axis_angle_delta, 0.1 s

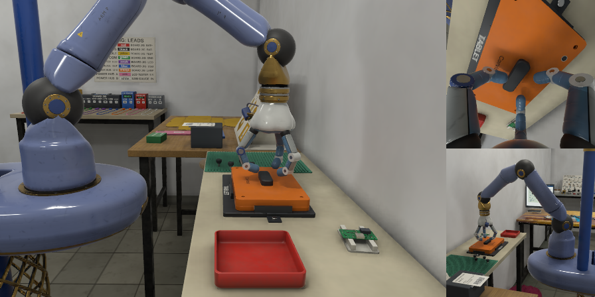R 508 -12 850, 0 0 -100, 100 4 0, 47, tips 0 -32 133, 27 16 132, -27 16 132. Base. Camera 398 -673 1047, 1 98 -22, 100 -1 1

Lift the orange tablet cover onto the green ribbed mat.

position: 0.0 -0.4 -0.2; rotation: -0.22 -0.07 -0.97 2.4; gripper: 4.7; thumb: 0.0 0.0 0.0; index: 0.0 0.0 0.0; middle: 0.0 0.0 0.0
